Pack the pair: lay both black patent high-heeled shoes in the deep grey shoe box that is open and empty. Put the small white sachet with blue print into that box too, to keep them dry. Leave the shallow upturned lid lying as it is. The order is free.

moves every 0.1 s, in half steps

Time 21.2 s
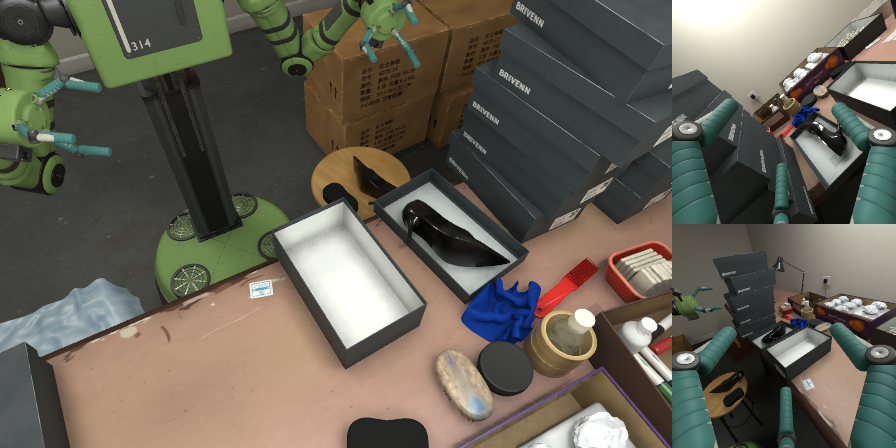C552 R409610379599507492495460409102e342669413 L530622449526507404406523476102e472670521

R500500500500500500496
R507508495505504503500
R517522484512508507497
R532538474521514511500
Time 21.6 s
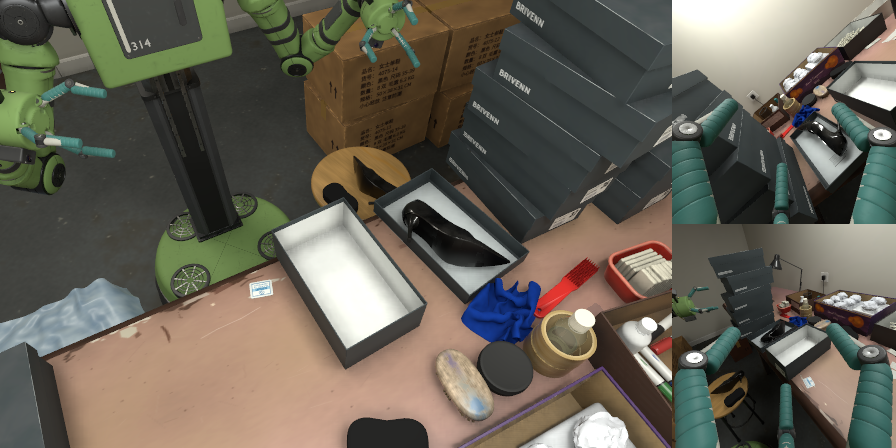C552 R410612378599509490494463407096e342669413 L530622449526507404406523476102e472670521

R542552464528518515497
R549560458532522517500
R550562457535524519500
R551564459535524519500
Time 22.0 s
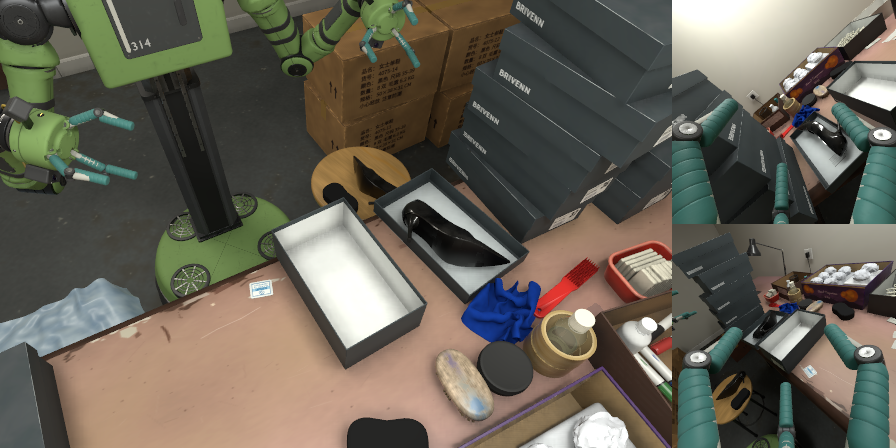C552 R418622371596522481485480403093e344669413 L530622449526507404406523476102e472670521

R550564461535524519495e535502489
R551566464535526519500
R550564466535526519497
R551564468535528519500
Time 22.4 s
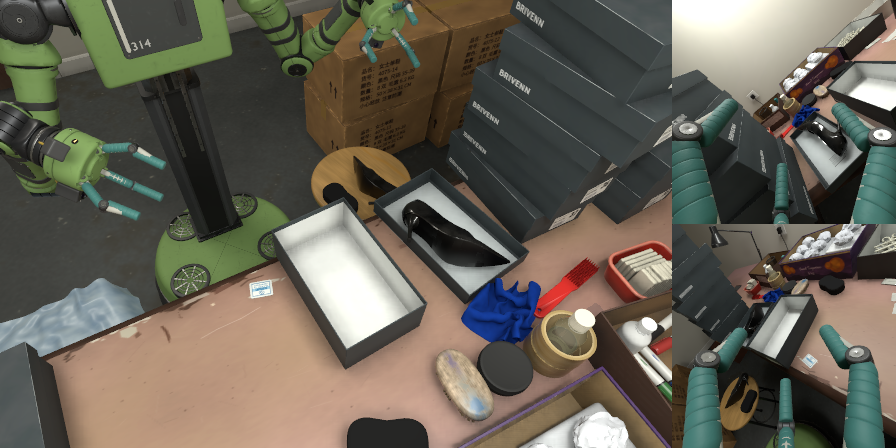C552 R427633365589536474473498404084e350669411 L530622449526507404406523476102e472670521

R550566470533528518496
R549566472533528518500
R550568475533528518496
R551568477532528517500e558500502
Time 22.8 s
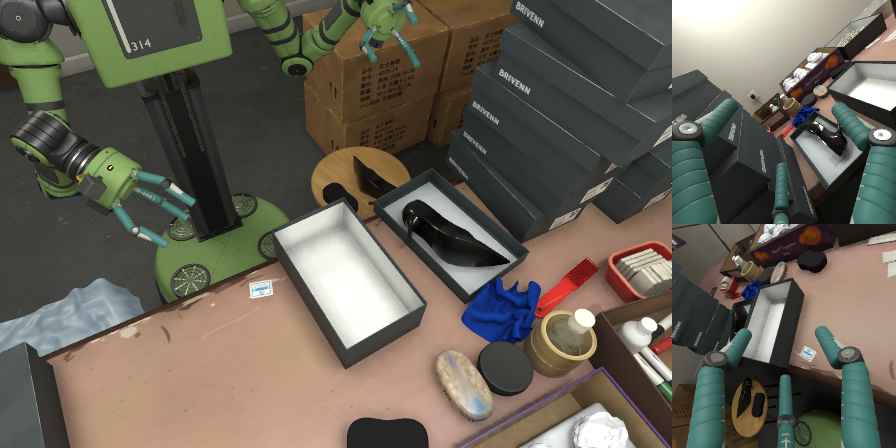C552 R435644360580551469457513411076e357669410 L530622449526507404406523476102e472670521

R551570482532530517494e562500508
R551570489532530517500e559500509
R550570495530532516495e543496500
R549572501528534515500e524492493
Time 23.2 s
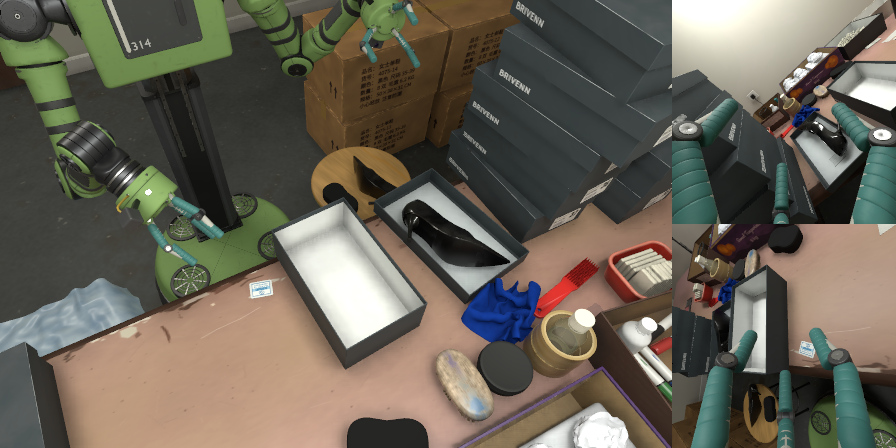C552 R444656358569564466440523423064e367669410 L530622449526507404406523476102e472670521

R547574509526536514496e512490486
R546576516526536514500e512490486
R547576518525536513496e519490485
R547584518525534513500e514484474
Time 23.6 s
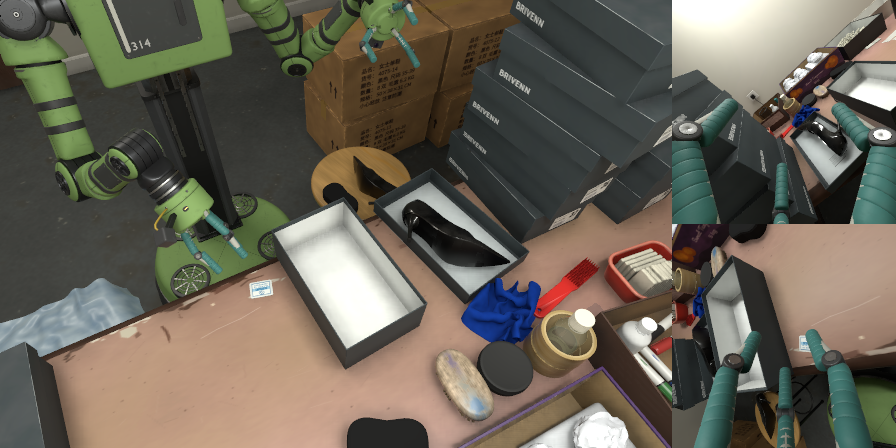C552 R452668360556574463424528441056e369667408 L530622449526507404406523476102e472670521

R546594516522534514500e506476463
R538604509518528512500e499476463
R530608503514522508500e496482473
R521598500509512505500e493490483
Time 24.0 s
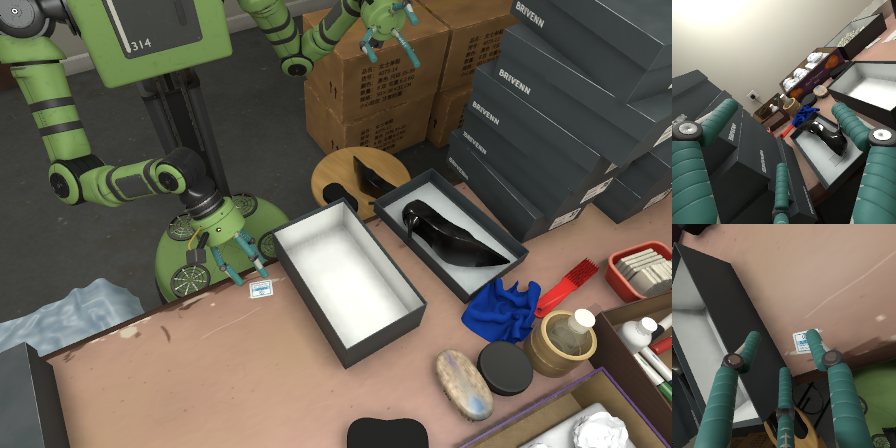C552 R459685362545581463414528457056e371664403 L530622449526507404406523476102e472670521

R515584497e491496491
R508558498502502501500e493498496
R505532498
hold
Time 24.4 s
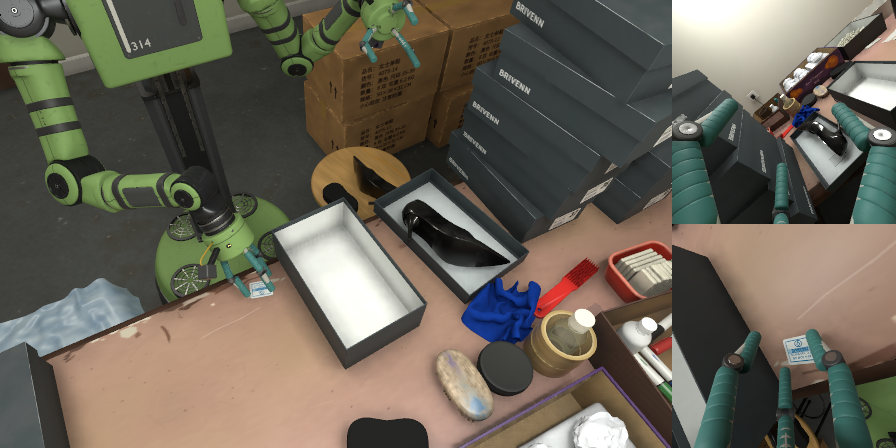C552 R460695361544582463413528459056e370663402 L530622449526507404406523476102e472670521

R500504500
hold
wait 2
R501504503
R504508505e497498496
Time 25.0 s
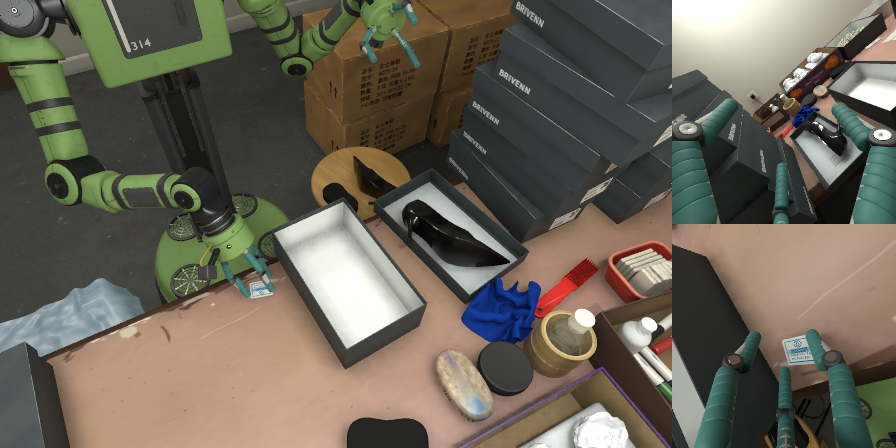C552 R460695361544582463413528459056e370663402 L530622449526507404406523476102e472670521

R505510507e498498495
R506510506e498498495
R504512505e497498496
R502514501
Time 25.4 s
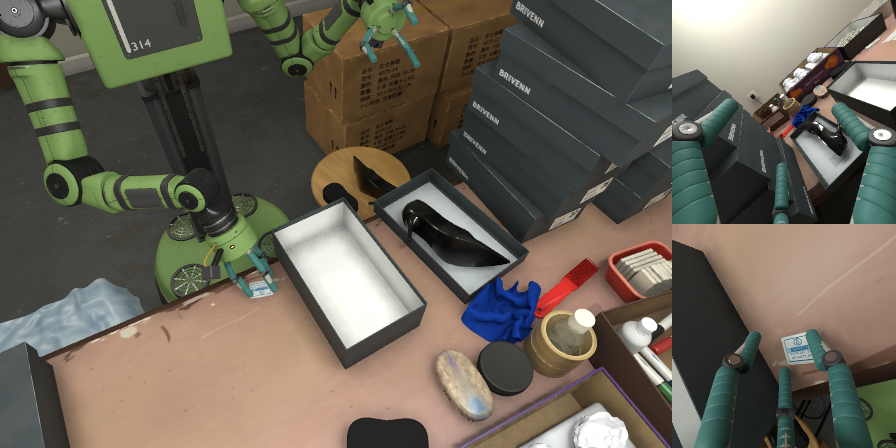C552 R461697362544582463413528459056e370663401 L530622449526507404406523476102e472670521

R500514500
R500516500
R500516500
R500500500
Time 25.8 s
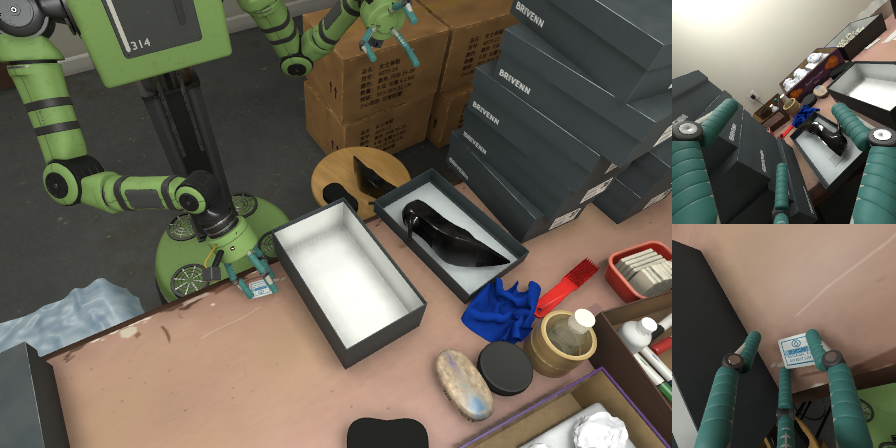C552 R461698362545582463413529459056e369663401 L530622449526507404406523476102e472670521

hold
hold
hold
hold
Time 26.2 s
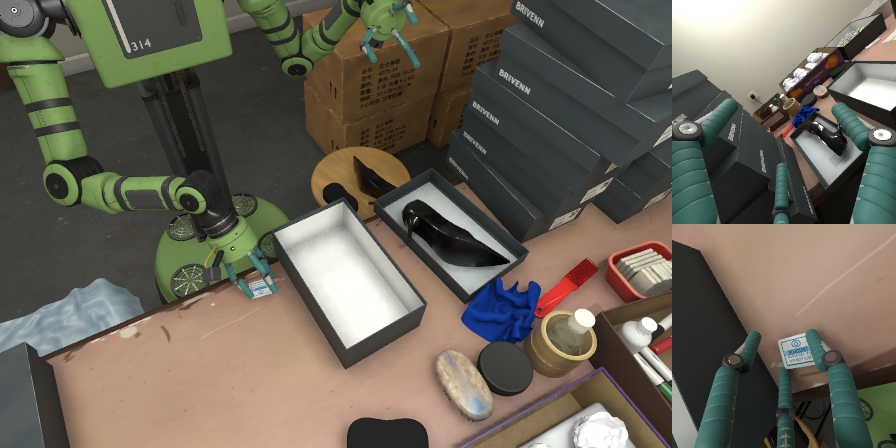C552 R461698362544582464413528459056e369663401 L530622449526507404406523476102e472670521

hold
R500504500500500500488
R500506500500500500476
R500508500
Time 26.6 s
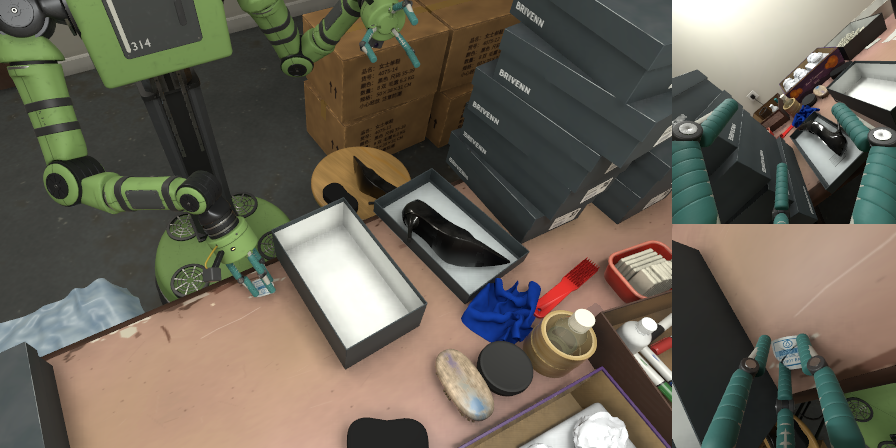C552 R461699362544582463413528459032e369663401 L530622449526507404406523476102e472670521

R502508501501500498490
R502508501501500498490
R500510500500500500490
R500512500500500500490
